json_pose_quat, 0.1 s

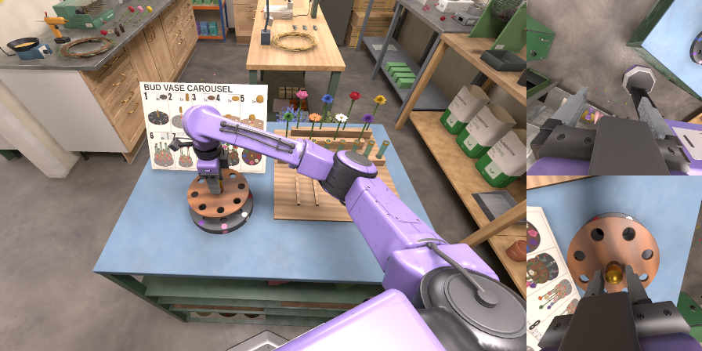R 551 -62 119, -1 1 -100, -92 39 1, 40. L 374 453 443, 0 0 -100, 0 -100 0, 94. Base. Head -23 50. Camera 122 -29 635, 60 -25 -76, -38 -92 0
{"right": {"position": [0.551, -0.062, 0.119], "rotation": [0.000, 0.553, -0.833, -0.005], "gripper": 0.040}, "left": {"position": [0.374, 0.453, 0.443], "rotation": [0.000, -1.000, 0.000, 0.000], "gripper": 0.094}, "base": [0.000, 0.000, 0.000], "head": [-0.393, 0.867]}

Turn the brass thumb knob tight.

{"right": {"position": [0.552, -0.062, 0.119], "rotation": [0.000, 0.573, -0.819, -0.004]}}
